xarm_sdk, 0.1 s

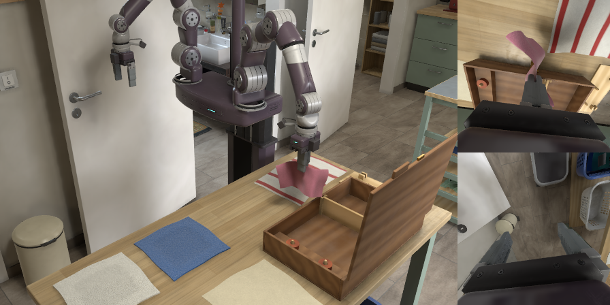R 326 -251 335, 0 0 -100, 0 100 0, 94. L 162 534 196, 1 0 -100, -100 1 -1, 2. Base. Camera 1235 1313 953, -61 -64 -47, -73 69 0
right.set_servo_cartesian([326.4, -251.3, 334.6, 180.0, -0.1, -180.0])
right.set_gripper_position(850)
left.set_servo_cartesian([162.0, 534.3, 196.2, -179.7, 0.1, -90.4])
left.set_gripper_position(21)
base.move(0.0, 0.0, 0.0)

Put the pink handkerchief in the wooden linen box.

right.set_servo_cartesian([326.5, -251.2, 334.6, 180.0, -0.1, -180.0])
left.set_servo_cartesian([146.4, 565.5, 195.2, -179.9, 0.5, -90.4])
left.set_gripper_position(19)
base.move(-0.1, 0.0, 0.0)
